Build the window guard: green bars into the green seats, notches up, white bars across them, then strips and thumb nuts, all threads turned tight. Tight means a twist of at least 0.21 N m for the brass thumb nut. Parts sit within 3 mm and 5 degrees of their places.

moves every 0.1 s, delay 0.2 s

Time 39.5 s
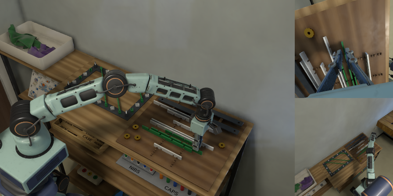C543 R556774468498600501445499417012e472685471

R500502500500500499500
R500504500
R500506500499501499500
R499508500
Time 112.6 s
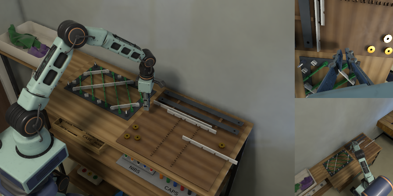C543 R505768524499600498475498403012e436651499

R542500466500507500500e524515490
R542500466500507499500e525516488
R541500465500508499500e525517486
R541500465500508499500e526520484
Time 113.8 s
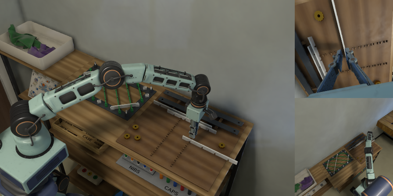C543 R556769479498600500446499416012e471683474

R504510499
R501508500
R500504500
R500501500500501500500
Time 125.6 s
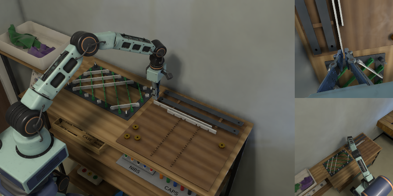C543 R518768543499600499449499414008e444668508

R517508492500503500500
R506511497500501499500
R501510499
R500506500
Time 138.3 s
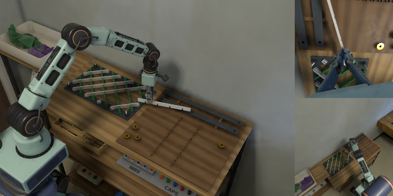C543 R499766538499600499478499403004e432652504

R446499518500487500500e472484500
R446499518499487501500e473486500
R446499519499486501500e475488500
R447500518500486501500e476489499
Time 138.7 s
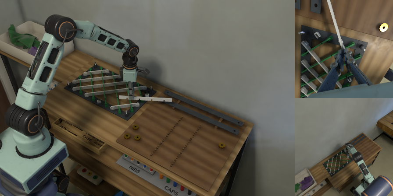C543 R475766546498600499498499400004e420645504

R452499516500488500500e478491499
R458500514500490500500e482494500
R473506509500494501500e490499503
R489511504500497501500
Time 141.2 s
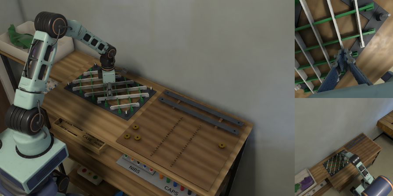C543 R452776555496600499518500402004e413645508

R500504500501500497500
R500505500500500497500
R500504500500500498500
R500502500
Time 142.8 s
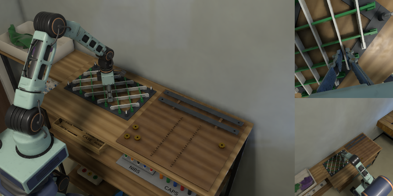C543 R452779555500600500518500402012e412645509

R501487499
R504477498500501499500
R513474496500503499536
R528480493501506499500
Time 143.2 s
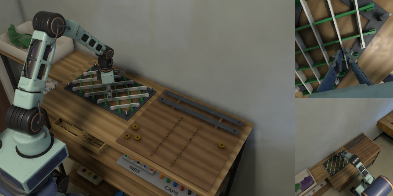C543 R452775554500600500518500402012e410643506

R543491489501509499500
R551497487501510498500
R553500486501511497500e519509502
R554500485502511497500e520511502
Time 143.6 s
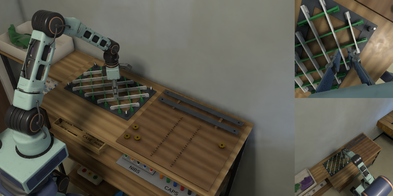C543 R466768551502600501508501400037e416643503

R554500486502511497500e522512501
R556500485502512497500e525513500
R555500486502511497500e526515499
R554500486502511497500e526516498
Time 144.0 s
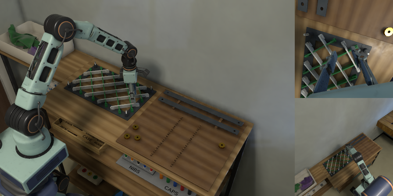C543 R490768544506600503491503400048e426648504

R554500485502511497500e526518498
R554500486503511497500e526519497
R554500486503511497500e528522496
R555499485503511497500e530524494
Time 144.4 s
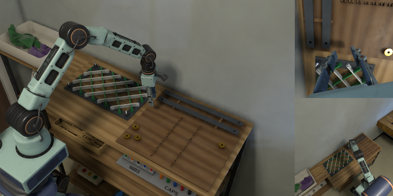C543 R513768538510599504474506404048e438656503

R555500485503511498500e530528493
R554500486503511498500
R553500487503511497500
R550500487503510497500
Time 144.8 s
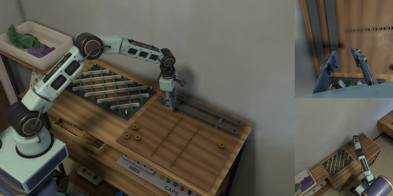C543 R538768531514599506458511410048e452669499

R544501489503509497500
R528505494502506498500
R515508498
R506510499501501499500
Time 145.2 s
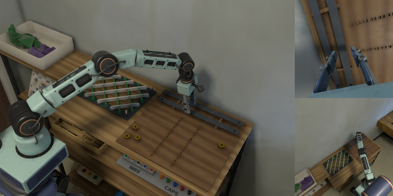C543 R557768525517598507446515417048e463685494

R501509500
hold
hold
hold
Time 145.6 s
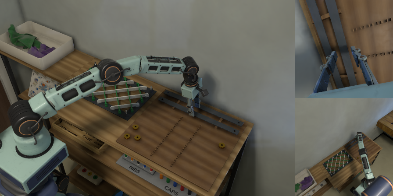C543 R560772525518598508445516418048e465688493

R500500500
R501501500
R501504500
R501508501
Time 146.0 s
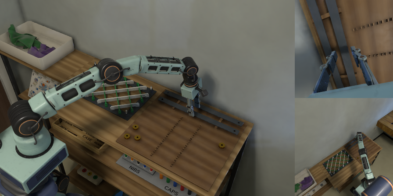C543 R560772525518598508445517418048e465688493

R502511501
R502513501
R502511501
R502507501
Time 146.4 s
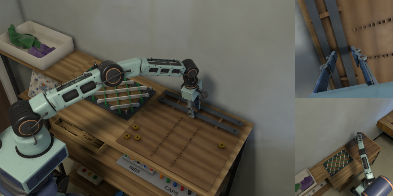C543 R561777525518598508445517418048e466691493

R501504500
hold
hold
hold
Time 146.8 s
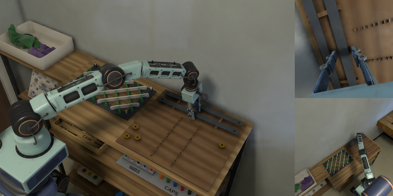C543 R561779525518598508445517418048e466693493

R500500500500500500460
R500500500500500500460
R500500500500500500460
R500500500500500500461
hold
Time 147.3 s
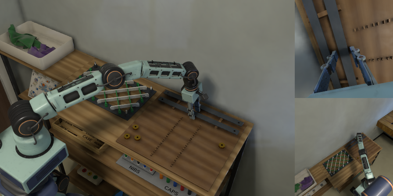C543 R561779525518598508445517418033e466693493

hold
hold
hold
R500495500
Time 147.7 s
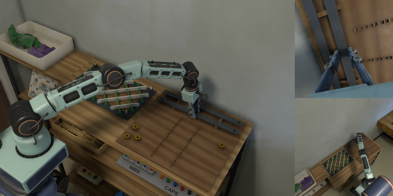C543 R561779525518598508445517418029e466693493

R500488500
R499475501
R495466504
R483470513
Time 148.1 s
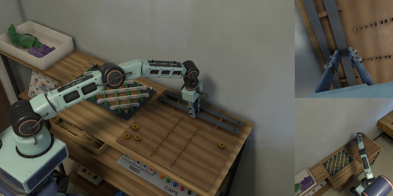C543 R561774525518598508445517418029e466691493

R472482522
R462491530e469467525
R456496533
R454498534
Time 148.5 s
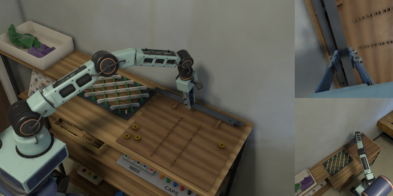C543 R550766534518598508445517418029e456677499

R454498534
R456498534
R456498534
R455498534500500500500
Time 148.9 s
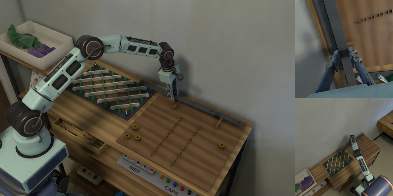C543 R530766550519598507445517418029e443667508

R455498534e469492518
R454498535
R455498535
R455498534
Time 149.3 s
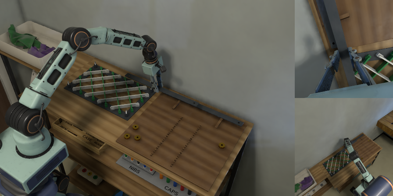C543 R511766565519598507445517419029e429663516

R455499533
R454498535
R455498534e473504514
R455498534
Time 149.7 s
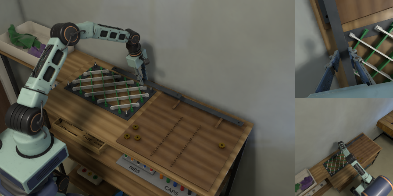C543 R491766580519598507445517418029e418662521

R454499535
R456498533
R459499531
R471502522
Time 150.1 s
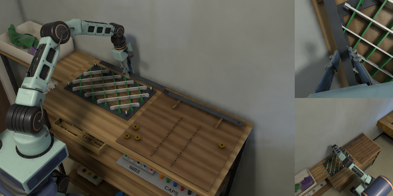C543 R472766596519598507444516418029e407665527

R483505513
R493506505
R498507501
R500504500
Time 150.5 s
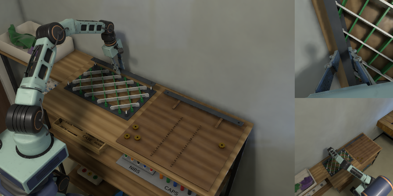C543 R463768602519598507445517418029e403669530

hold
R500498499
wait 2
R500500500
R500502500
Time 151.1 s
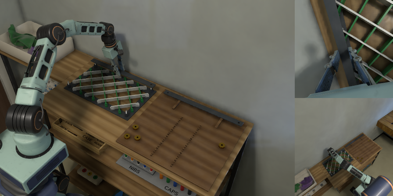C543 R463770602519598507445517418029e403669530

R500503500
R499503500
R499504500
R500504500
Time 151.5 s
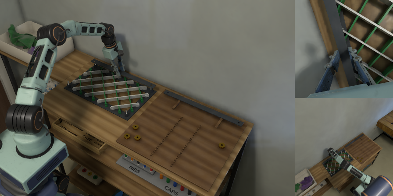C543 R463772602519598507445517418029e403670530

R500504499
R500504499e497503503
R499504499
R499504500
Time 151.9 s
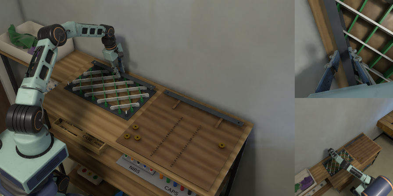C543 R463774602519598507445517418029e403671531

R500503500
R500503500
R500502499
hold
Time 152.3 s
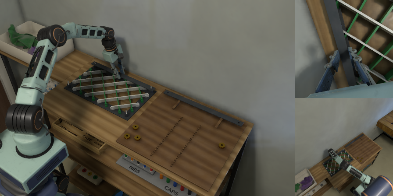C543 R463777603519598507445517418029e403673532

hold
R500500500500500500511
hold
hold
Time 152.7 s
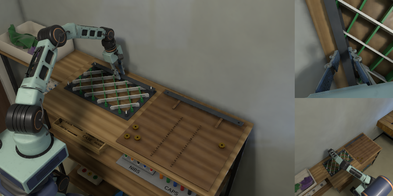C543 R463777602519598507445517418029e403673532

hold
hold
R500498500
R500493500
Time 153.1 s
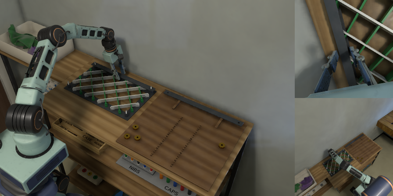C543 R463777602519598507445517418040e403673532

R500483499
R501472499
R508466496
R518465491
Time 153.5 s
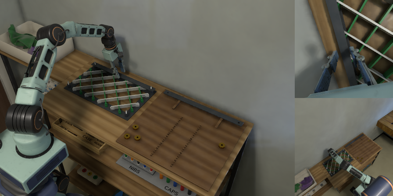C543 R463770602519598507445517418040e402669530

R529473483500500501500
R539481478
R545491475500500501500e524497491
R545497475e525500492
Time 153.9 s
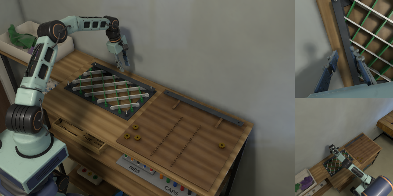C543 R475758595519598508445517419040e409663525

R546500474500500501500e528503492
R545500475501499501500e528504492
R547501474501499501500
R546500475
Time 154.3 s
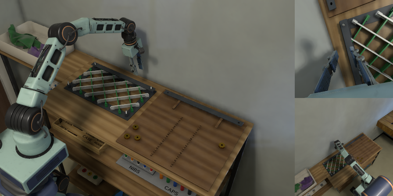C543 R495757584517598508445516418040e421664521

R546500474500500501500
R546500474
R545500474
R545500475501500501500
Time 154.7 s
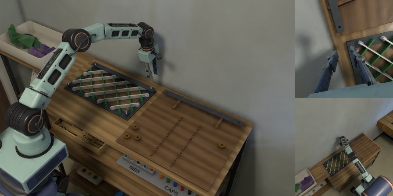C543 R515757573515599509445515418040e435669516

R544500475
R541501477
R529503484500499500500
R518507490
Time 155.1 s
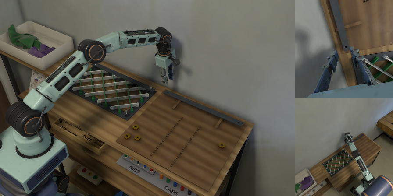C543 R533757562513599509445515418040e449679509

R508506496
hold
hold
hold
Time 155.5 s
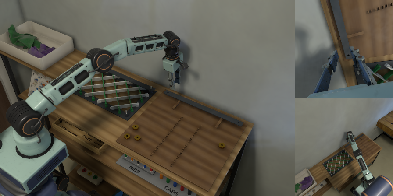C543 R538759559513599509445515418040e454684507

hold
B500498500
B500493500
R501501500 B500486500
B500480500
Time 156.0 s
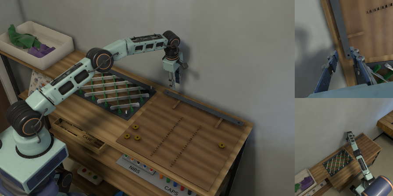C543 R538759559513599509445515418040e454684507

B500475500
B499471500
B499468500
B500466500
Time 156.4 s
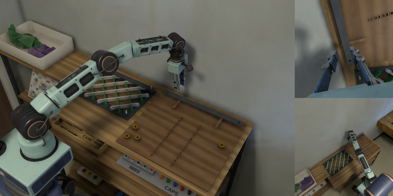C543 R546759554514599509445515418040e463684501

B500466500
B500466500
B499468500
B499471500
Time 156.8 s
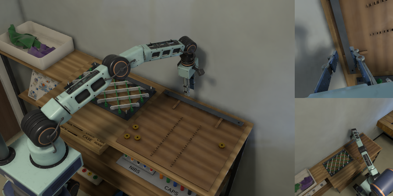C543 R559759545513599509445515418040e475684492

B500476500
B500481500
B500486500
B500492500
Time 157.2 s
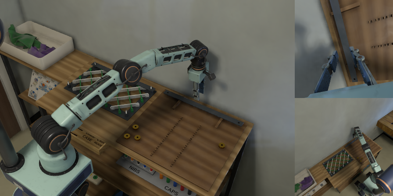C543 R569759538513599509445515418040e485684486

hold
hold
hold
hold
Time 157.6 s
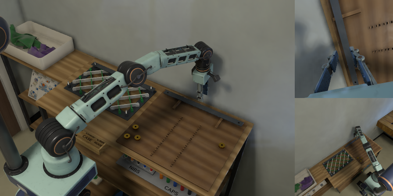C543 R571759537513599509445515418040e486684485

hold
R500494500
R500488500500500500508
R499488500
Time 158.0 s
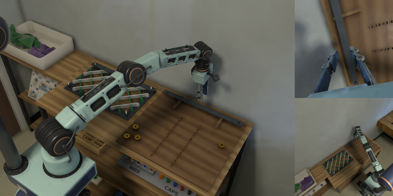C543 R571759537513599509445515418040e486684485

hold
R499511501
R499527501
R500536500
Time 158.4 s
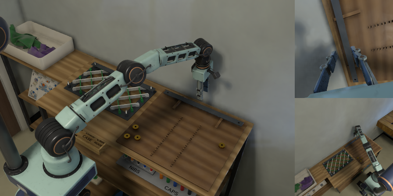C543 R571757537513599509445515418048e486683485

R500535500
R500525500
R500515500
R500505500
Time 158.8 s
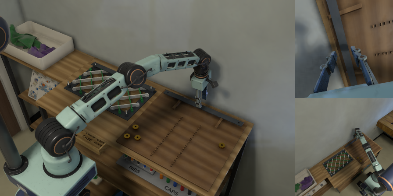C543 R570771537513599509445515418048e486687486

hold
hold
hold
R501503501
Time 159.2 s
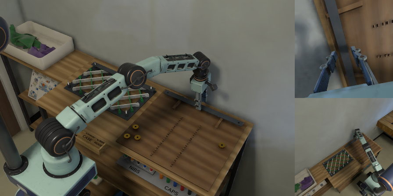C543 R570773537513599509445515418048e486688486

R501506501
R502510501500501501500
R502511501
R502510501500500500500
R501507501
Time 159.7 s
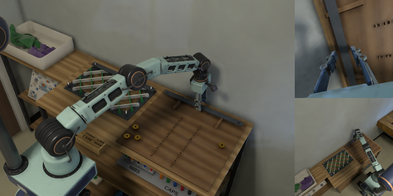C543 R571776537513599509444515418048e488692486

R500504501
hold
R500500500
R500500500500500500460
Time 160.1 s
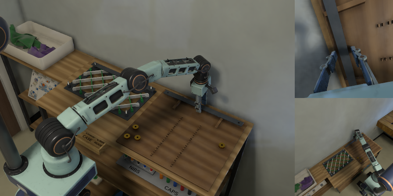C543 R571778537513599509445515418048e488693486

R500500500500500500460
R500500500500500500460
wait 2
R500500500500500500460
R500500500500500500464
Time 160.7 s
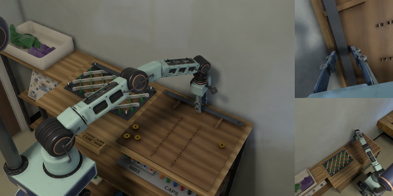C543 R571778537513599509445515418042e488693486

hold
hold
hold
hold
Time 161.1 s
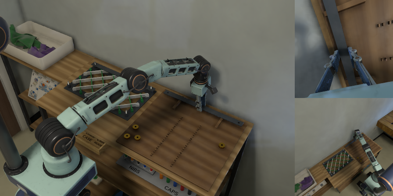C543 R571778537513599509445515418029e488693486

hold
R500495500
R500489500
R499476501
R496468501
R484469502
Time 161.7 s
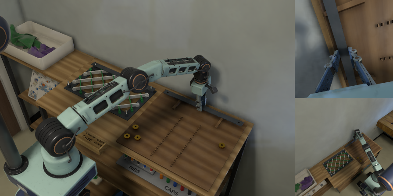C543 R571776537513599509445515418029e488691486

R471478503
R458487505e464454511
R450494505
R445498505
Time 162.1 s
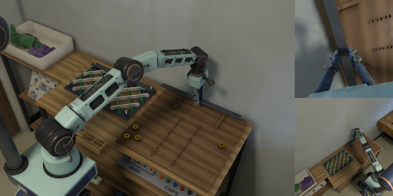C543 R562765539513599510445515418029e477674488

R446498505
R446498505500500501500
R446498506
R447498506
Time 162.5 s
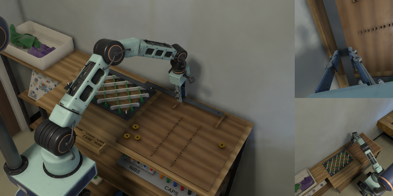C543 R539765542514599509445516418029e461658490

R446498506e466482501
R447498506
R446498506500501501500
R446498506
